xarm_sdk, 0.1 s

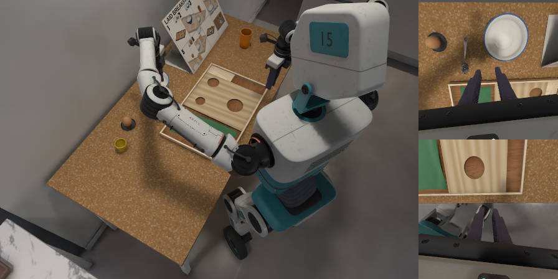R 345 -117 174, -3 9 -100, 37 -93 -9, 20. L 601 286 151, 3 -4 -100, 63 -77 5, 34. Base. Camera -221 526 1116, 42 -26 -87, -50 -87 2
right.set_servo_cartesian([345.5, -116.6, 173.9, -174.6, -0.5, 21.5])
right.set_gripper_position(130)
left.set_servo_cartesian([600.7, 286.1, 151.4, 176.9, 0.1, 39.2])
left.set_gripper_position(226)
base.move(0.0, 0.0, 0.0)

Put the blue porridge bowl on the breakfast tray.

right.set_servo_cartesian([348.8, -152.0, 169.1, -179.6, -0.1, 20.1])
left.set_servo_cartesian([623.9, 318.8, 144.1, 168.2, 0.0, 40.6])
